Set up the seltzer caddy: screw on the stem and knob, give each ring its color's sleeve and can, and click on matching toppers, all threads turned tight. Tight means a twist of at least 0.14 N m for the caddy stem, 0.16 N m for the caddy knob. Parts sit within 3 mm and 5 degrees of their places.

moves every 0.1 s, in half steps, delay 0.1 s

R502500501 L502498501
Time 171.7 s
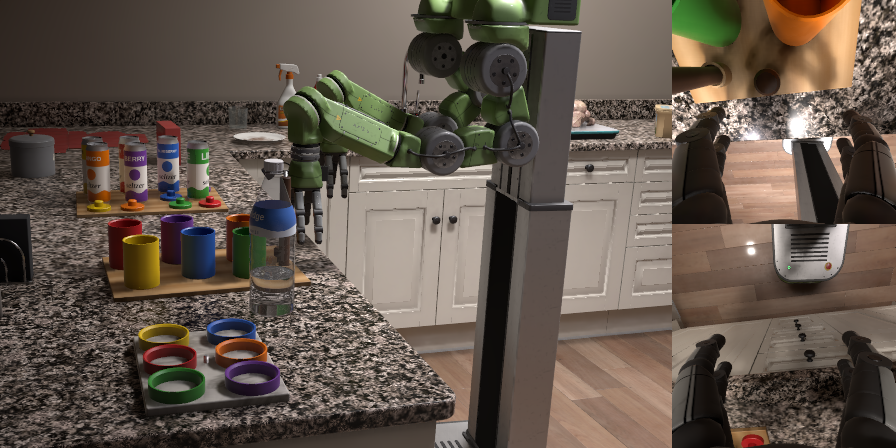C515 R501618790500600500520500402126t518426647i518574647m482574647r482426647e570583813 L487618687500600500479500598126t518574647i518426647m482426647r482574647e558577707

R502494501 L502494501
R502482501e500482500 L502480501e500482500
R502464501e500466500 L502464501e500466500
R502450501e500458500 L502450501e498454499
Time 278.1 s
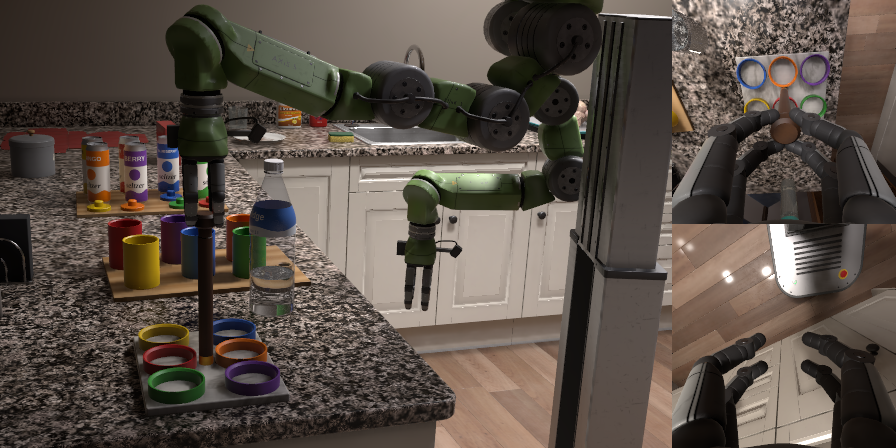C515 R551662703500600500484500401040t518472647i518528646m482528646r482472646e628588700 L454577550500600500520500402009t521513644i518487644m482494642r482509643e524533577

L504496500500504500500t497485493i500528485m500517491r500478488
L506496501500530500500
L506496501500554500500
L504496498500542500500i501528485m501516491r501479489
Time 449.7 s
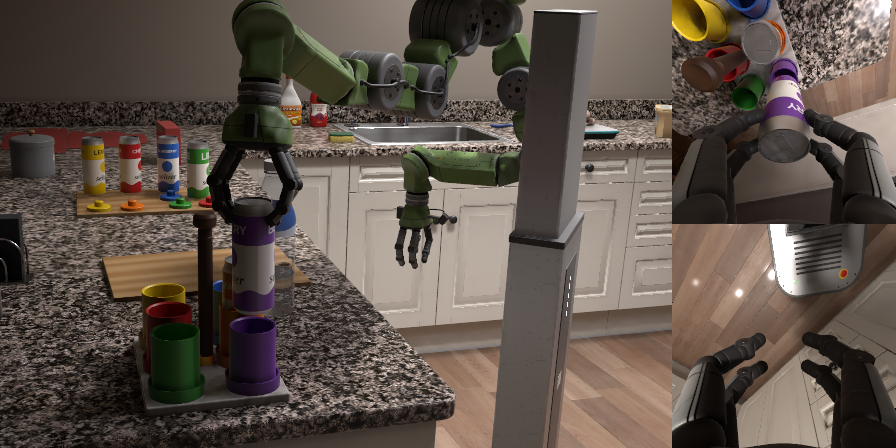C515 R556662779500600500449500414040t518472647i518528646m482528646r482472646e625587747 L474573533497598478599500486039t519528646i518472646m482472646r482529646e515531610

L501500504i503526491m503526491r503473491
Li503526491m503526491r503473491
Li503526491m503526491r503473491
Li503526490m503526491r503473490
L502498502i503526490m503526491r503473490
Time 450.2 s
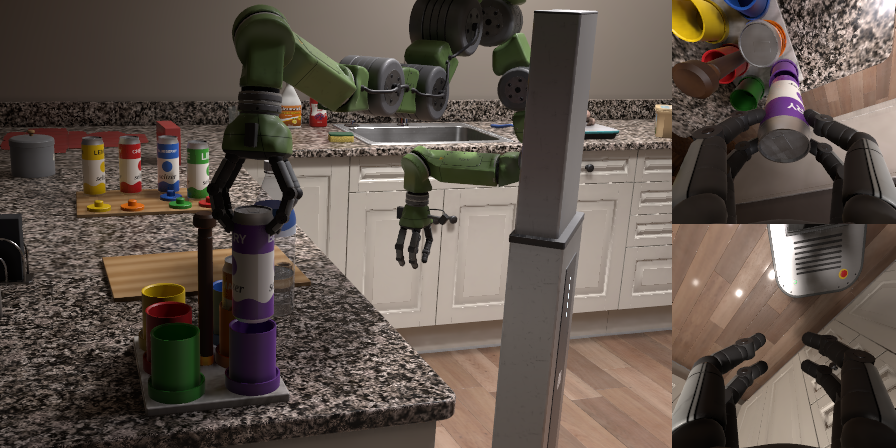C515 R556662779500600500449500414040t518472647i518528646m482528646r482472646e625587748 L474574533497597478599500485039t519528646i518472646m482472646r482529646e515533610

L502518502i503526490m503526491r503473490
L501544504502500500500i503526491m503526491r503473491
L503564505i503526491m503526491r503473491
L504570503i503526490m503526491r503473490
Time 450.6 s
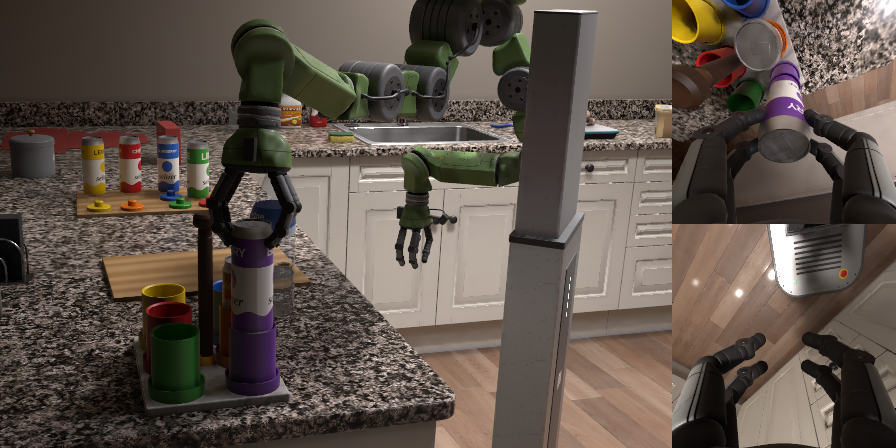C515 R556662779500600500449500414040t518472647i518528646m482528646r482472646e625587748 L473581533497598479599500485039t519528646i518472646m482472646r482529646e515536611

L502570502i503526490m503526491r503473490
L501562504i503526490m503526491r503473490
L501546504i503526490m503526491r503473490
L504528503i503526490m503526491r503473490
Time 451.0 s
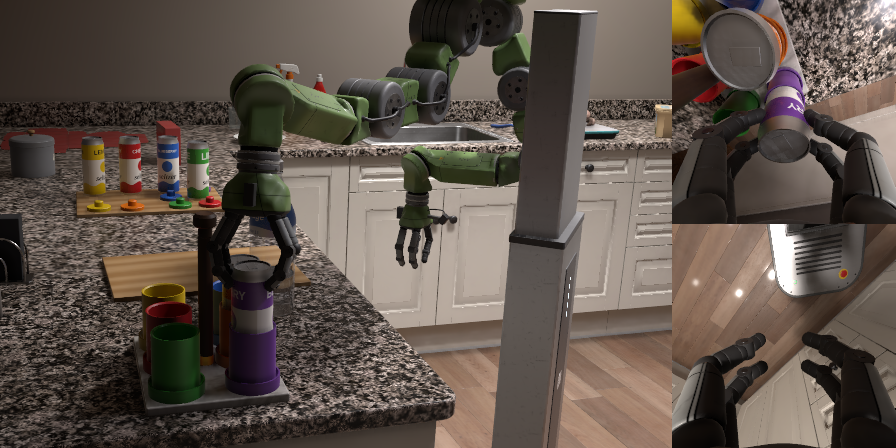C515 R556662779500600500449500414040t518472647i518528646m482528646r482472646e625587747 L473596533497598479599500485039t519528646i518472645m482472646r482529646e516543612

L504510503i503526490m503526491r503473490
Li503526490m503526491r503473490
Li503526491m503526491r503473491
L502496502i503526491m503526491r503473491
L502498502t499488497i502520494m502520494r502479494
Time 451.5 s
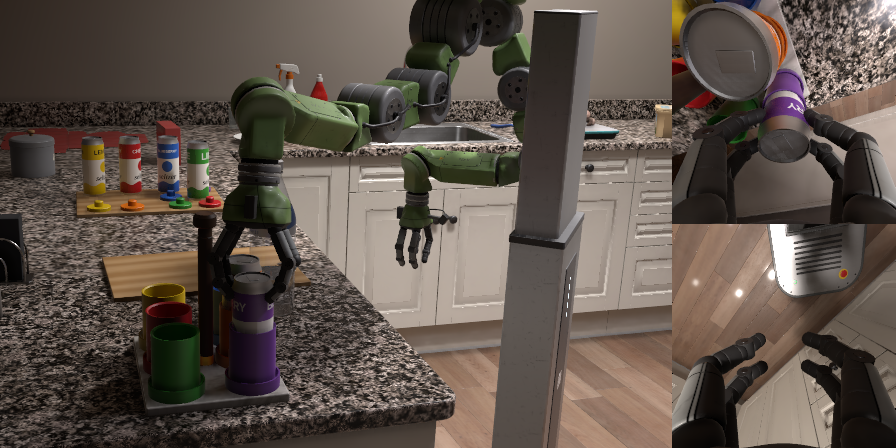C515 R556662779500600500449500414040t518472647i518528646m482528646r482472646e625587747 L474599533497598479599500485039t519528646i518472646m482472646r482529646e516545612

Lt500496499i501507498m501507498r501493498
Lt500501500i500499500m500499500r500501500
Lt500501500i500499500m500499500
Lt500501500i500498500m500499500r500501500
Lt500502500i500498500m500498500r500501500
Lt500506500i500494500m500495500r500505500
Lt499508500i500492500m500492500r500507500
Li500494501m500494501
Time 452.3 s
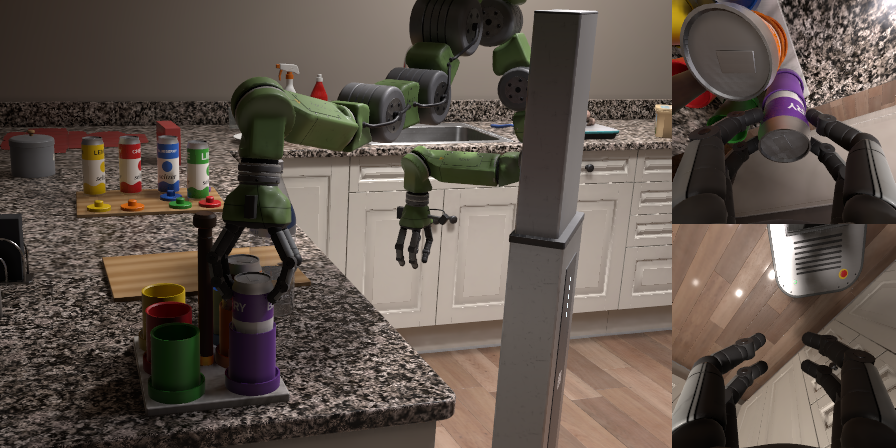C515 R556662779500600500449500414040t518472647i518528646m482528646r482472646e625587748 L474598533497598479599500485048t519532646i518468646m482468646r482533646e516545612

Lm500497501r500502501
hold
hold
L502494502t500500501
L502468502
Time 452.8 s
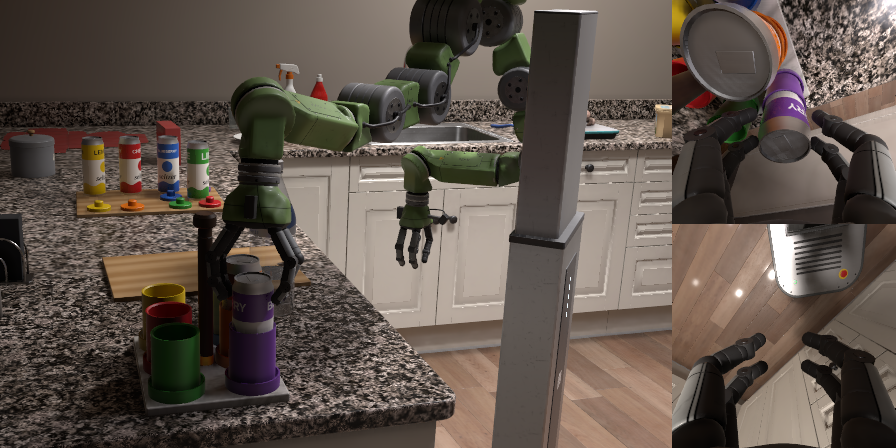C515 R556662779500600500449500414040t518472647i518528646m482528646r482472646e625587748 L474599533497598479599500485060t518538646i518462647m482462647r482538647e516545612

L502436502
L499400504500498500500
L497378506502496500500
L490366508504498501500
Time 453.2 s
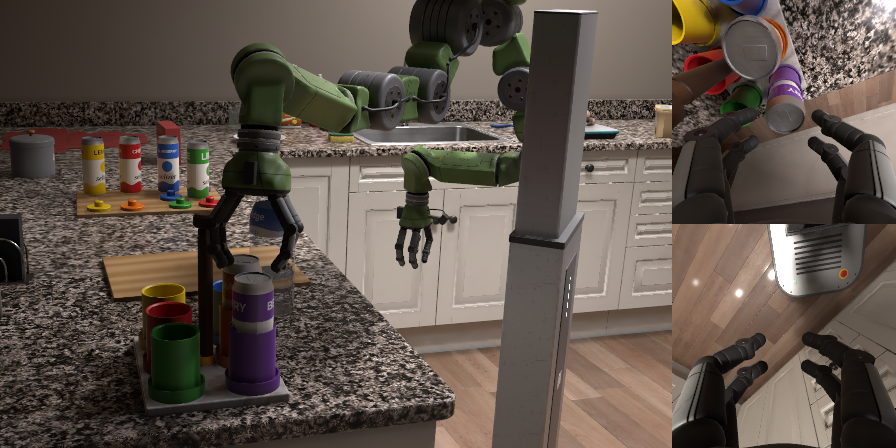C515 R556662779500600500449500414040t518472647i518528646m482528646r482472646e625587748 L473584534497598478599500486060t518538647i518462647m482462647r482538647e516540611

L481366515e480410486
Re500496502 L469368523504502499500e473406491
L457378533504506499500
L440396550504510499500
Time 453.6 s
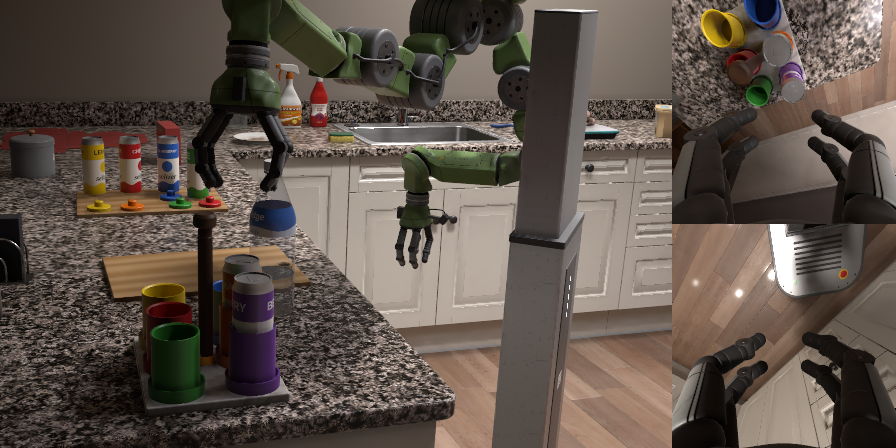C515 R556662779500600500449500414040t518472647i518528646m482528646r482472646e625587748 L467553538497598481599500485060t518538647i518462647m482462647r482538647e510517610

L424416567504514499500e456434520
L415444584504516499500e452460530
Re500498502 L411470593504518499500e454476538
L414492602504520499500e459492545
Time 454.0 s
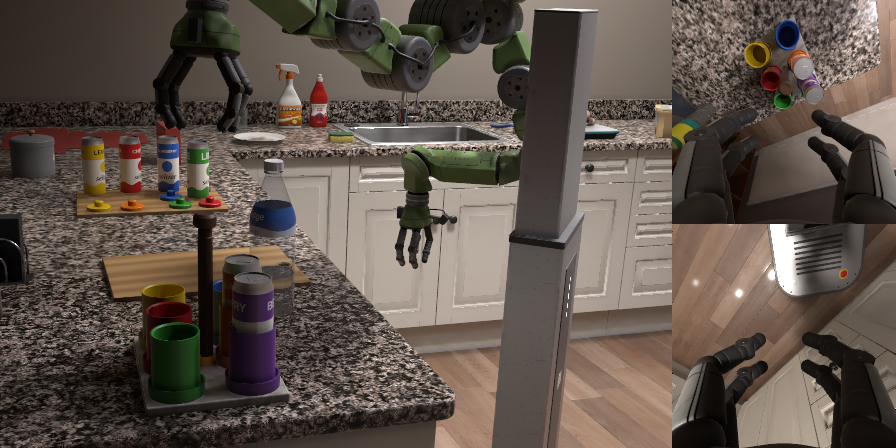C515 R556662779500600500449500414040t518472647i518528646m482528646r482472646e625586748 L452541551496599484597500476060t518538647i518462647m482462647r482538647e503508614

L419504607504520499500e461506548
Re502502500 L428518611504520499500e464526550
L434524614504520501500e468528553
Re500500500 L439528617504520501500e475530556
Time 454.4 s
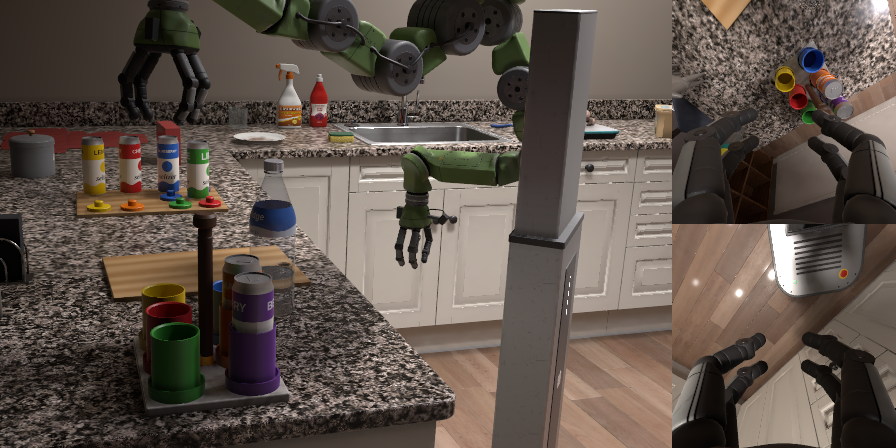C515 R556662779500600500449500414040t518472647i518528646m482528646r482472646e625587748 L434543574495599487592500462060t518538647i518462647m482462647r482538647e495509624

L445532618504520499500e477530557
L451536619502520498500
L455538620502520500500
L459540623502520500500
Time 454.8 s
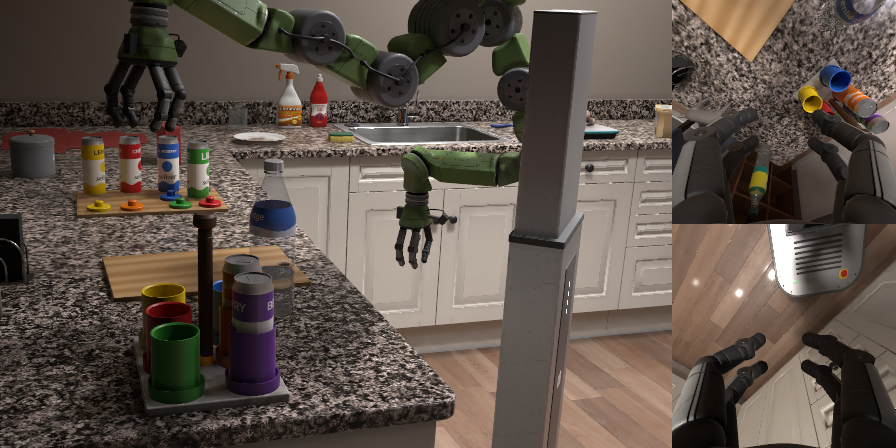C515 R556662779500600501449500414040t518472647i518528646m482528646r482472646e625587748 L421552602494599489585500447060t518538647i518462647m482462647r482538647e489518640

L463540621502520500500
L465540622500520500500
L465538624500522500500
L463536623502522502500
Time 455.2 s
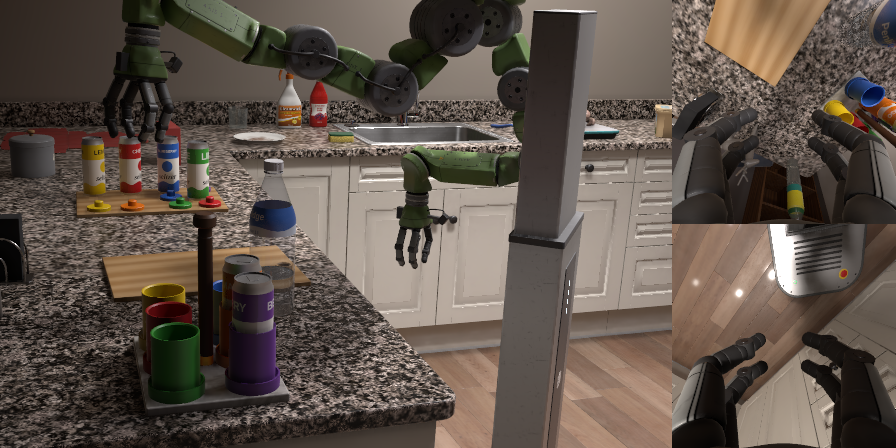C515 R556662779500600500449500414040t518472647i518528646m482528646r482472646e625587748 L414559624493599490577499437060t518538647i518462647m482462647r482538647e488523650

L461538623502520502500
L459538623500520500500
L459538621500520500500
L463542621500518502500
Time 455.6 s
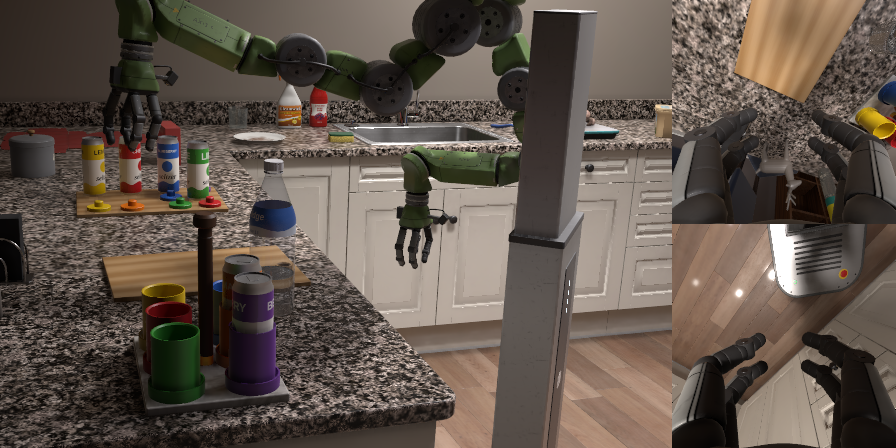C515 R556662779500600500449500414040t518472647i518528646m482528646r482472646e625587748 L404568650491599491567499426060t518538647i518462647m482462647r482538647e484528662

L469546620502518502500
L476548618502518502500
L484548607502516500500
L490544584500512500500
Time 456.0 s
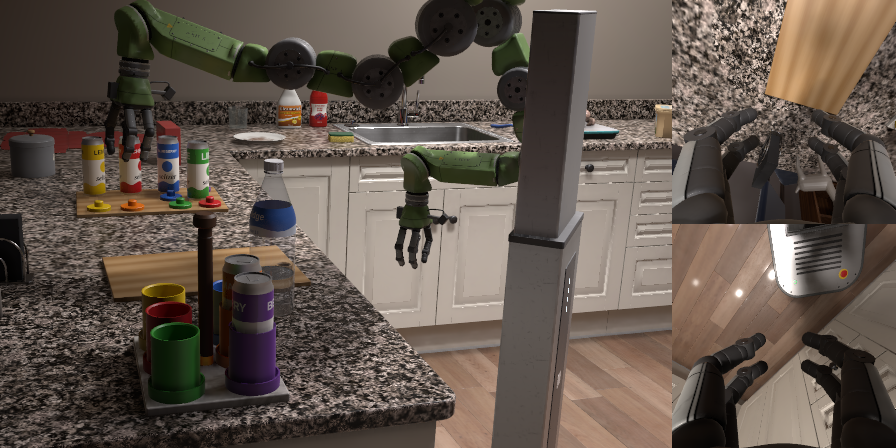C515 R556662779500600500449500414040t518472647i518528646m482528646r482472646e626587748 L397580678490599493556500417060t518538647i518462647m482462647r482538647e479531677

L496534556500508502500
L501520527502506502500
L503504507
hold
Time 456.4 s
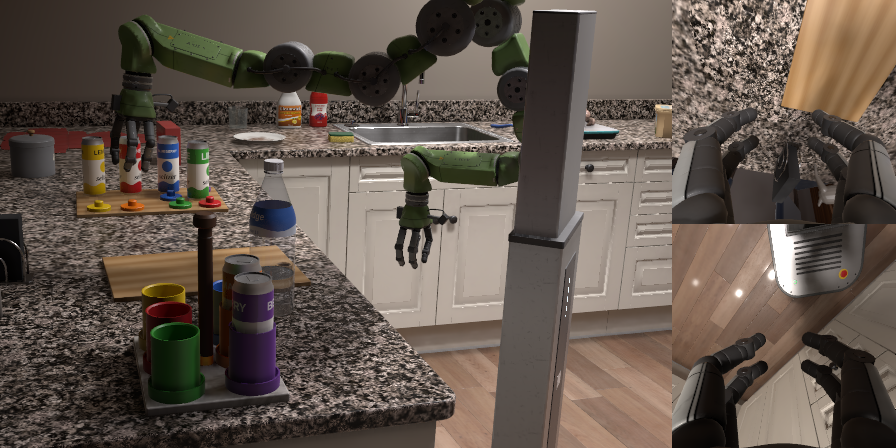C515 R556662780500600500449500414040t518472647i518528646m482528646r482472646e626587748 L396585686490599494552500414060t518538647i518462647m482462647r482538647e479533681

hold
hold
hold
B502499499
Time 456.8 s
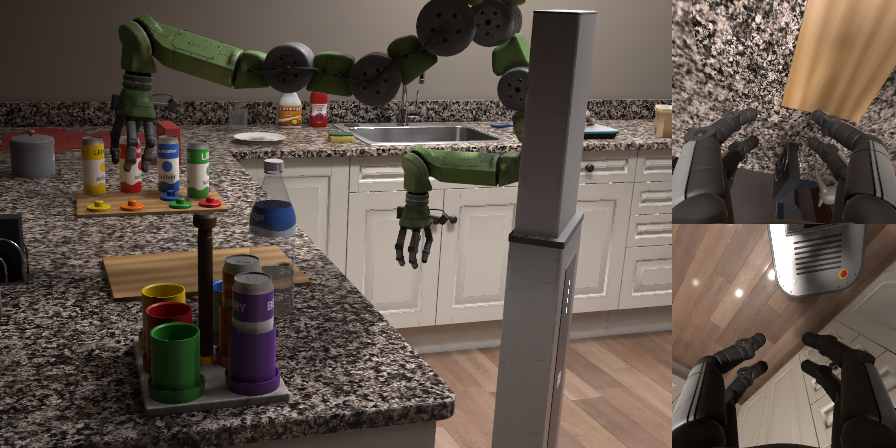C515 R556662779500600500449500414040t518472647i518528646m482528646r482472646e626587748 L396584685489599494552500414060t518538647i518462647m482462647r482538647e479533680

B507496495
B516491489
B525486483
B533481478
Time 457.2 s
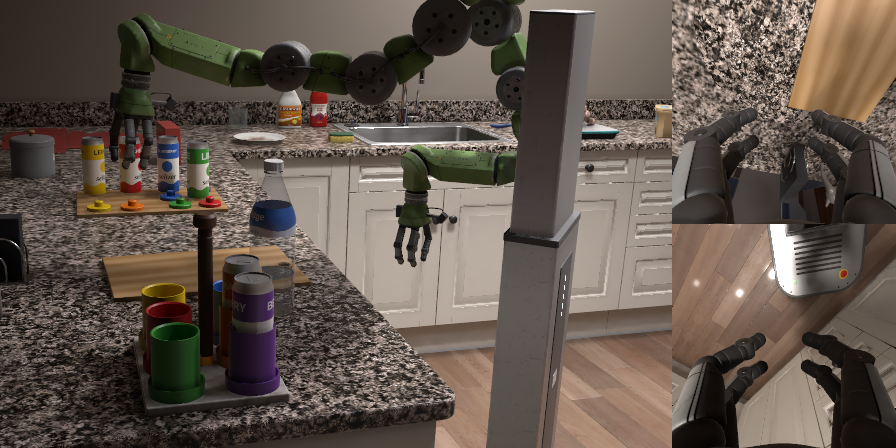C515 R555662783500600501447501415040t518472647i518528646m482528646r482472646e624587750 L394584692489599495550501413060t518538647i518462647m482462647r482538647e477533685

L496504514 B539477474
B545474470
B549471466
B552469464
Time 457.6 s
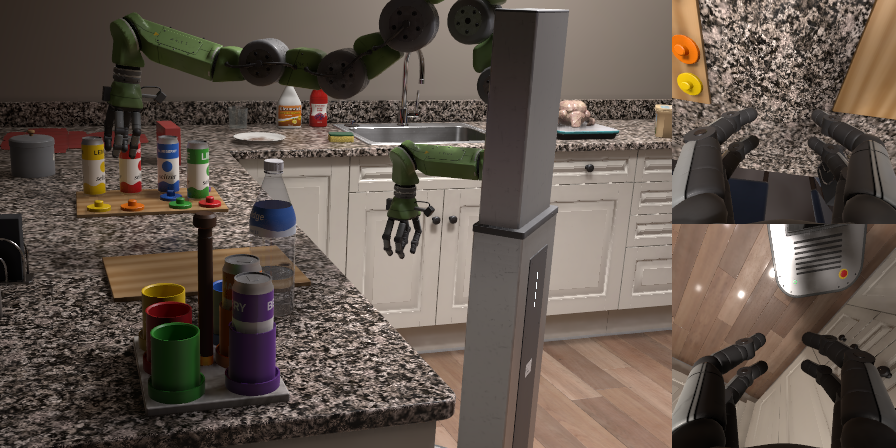C515 R548663806500600500439500421040t518472647i518528646m482528646r482472646e614587767 L379585731489599495542500409060t518538647i518462647m482462647r482538647e461533717

B554468463
B554468463
B553468463
B551469465
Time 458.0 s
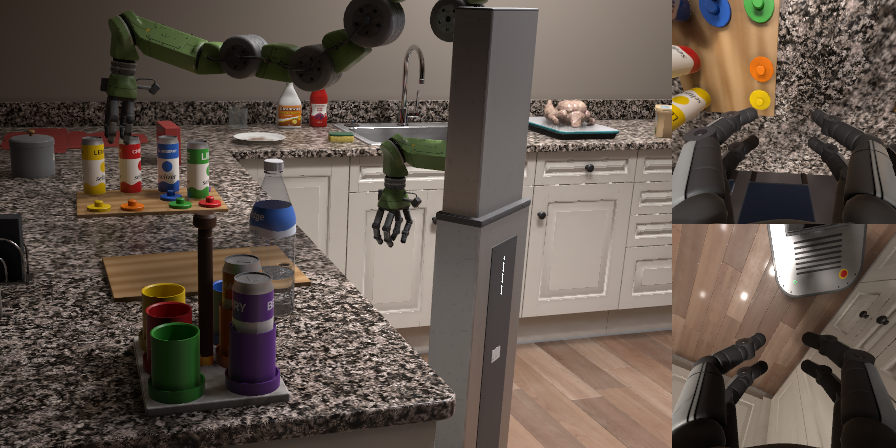C515 R545662829500600500432500427040t518472647i518528646m482528646r482472646e607587781 L369585770488599496533500406060t518538647i518462647m482462647r482538647e451533744

B547472468
B542476471
B536479475
B529483480
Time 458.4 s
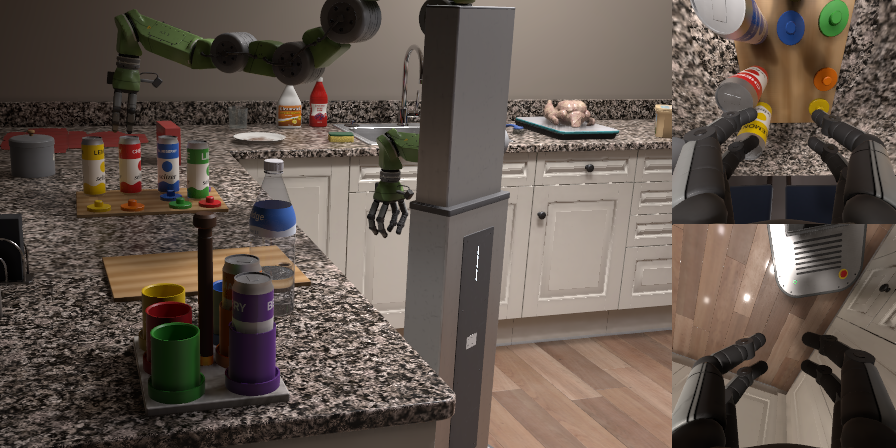C515 R543663854500600500425500434040t518472647i518528646m482528646r482472646e600587801 L363585813488599497523500403060t518538647i518462647m482462647r482538647e440533782

B521488486
B512493491
hold
hold
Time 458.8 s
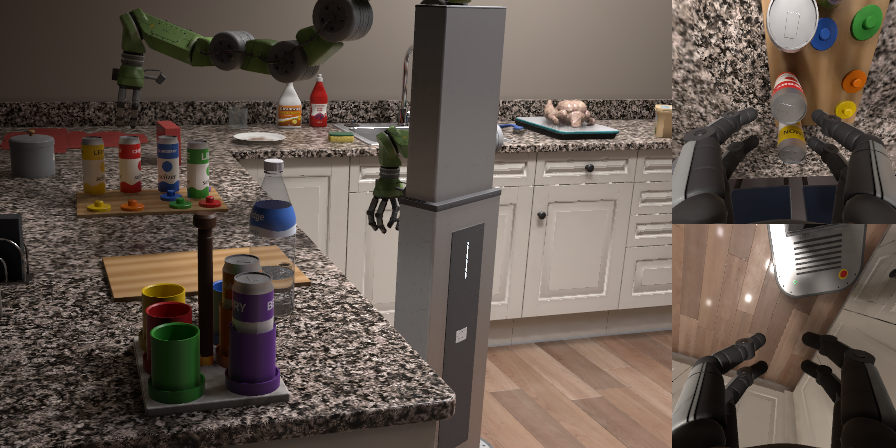C515 R544663861500600500423500436040t518472647i518528646m482528646r482472646e599587806 L362585826488599497520500402060t518538647i518462647m482462647r482538647e439533792

hold
hold
hold
hold
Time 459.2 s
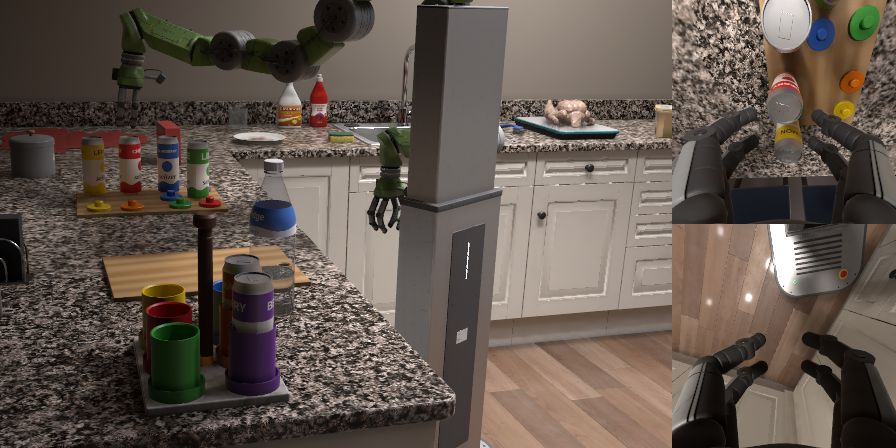C515 R544662859500600501423500436040t518472647i518528646m482528646r482472646e599587807 L362584824488599498520501402060t518538647i518462647m482462647r482538647e438533792

hold
hold
hold
hold
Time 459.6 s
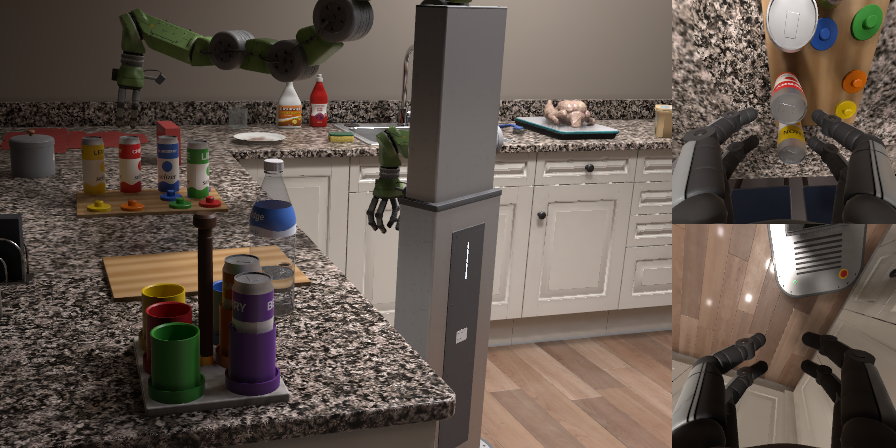C515 R544663860500600500423500436040t518472647i518528646m482528646r482472646e599587807 L362585825488599498520500402060t518538647i518462647m482462647r482538647e438533792

L509512495
L515526492
L511522494
hold
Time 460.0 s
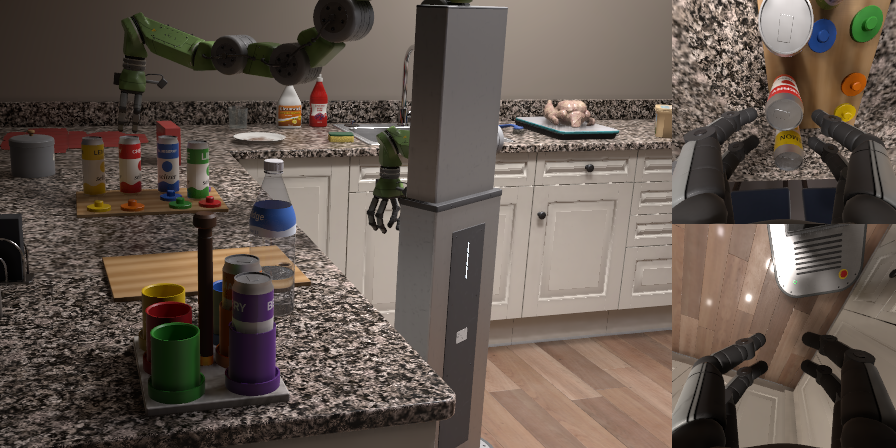C515 R544662860500600500423500436040t518472647i518528646m482528646r482472646e599587807 L364588824488599498520500402060t518538647i518462647m482462647r482538647e440537791

hold
L504496499
L504500499
L506514499
L506528501498500498500
